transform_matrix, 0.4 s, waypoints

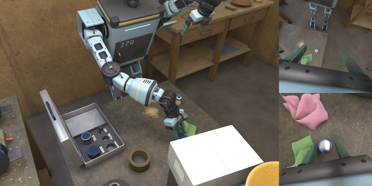R 720 -87 44, 42 16 -90, 35 -94 0, 54. L 464 134 443, -42 -1 -91, -1 100 -1, 110. Base. Camera 1238 -627 930, -66 39 -65, 51 86 0
right matrix: 0.839 0.350 0.417 0.720 0.313 -0.937 0.156 -0.087 0.446 0.000 -0.895 0.044; gripper: 0.054
left matrix: -0.907 -0.013 -0.421 0.464 -0.009 1.000 -0.011 0.134 0.421 -0.006 -0.907 0.443; gripper: 0.110
base: 0.000 0.000 0.000

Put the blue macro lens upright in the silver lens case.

right matrix: 0.845 0.337 0.416 0.721 0.305 -0.942 0.143 -0.087 0.440 0.006 -0.898 0.045; gripper: 0.046
left matrix: -0.907 -0.013 -0.421 0.464 -0.009 1.000 -0.011 0.134 0.421 -0.006 -0.907 0.444
